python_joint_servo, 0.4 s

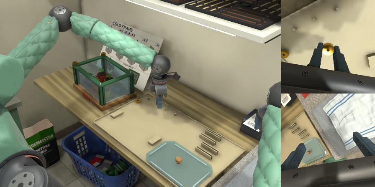R joints 113 80 -86 106 -80 93 -134, 679 -558 308, 31 14 -94, -27 -94 -23, 110. L joints 114 26 -118 98 110 -71 32, 783 27 79, 0 0 -100, -54 -84 0, 24. Torso joints 549. Base. Camera -43 -835 920, 53 64 -55, 77 -64 0
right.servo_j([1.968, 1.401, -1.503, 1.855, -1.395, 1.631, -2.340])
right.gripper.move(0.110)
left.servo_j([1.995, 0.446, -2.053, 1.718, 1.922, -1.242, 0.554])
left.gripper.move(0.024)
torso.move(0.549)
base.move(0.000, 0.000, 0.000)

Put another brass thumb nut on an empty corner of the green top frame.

left.servo_j([2.061, 0.515, -2.087, 1.738, 1.964, -1.259, 0.780])
left.gripper.move(0.000)
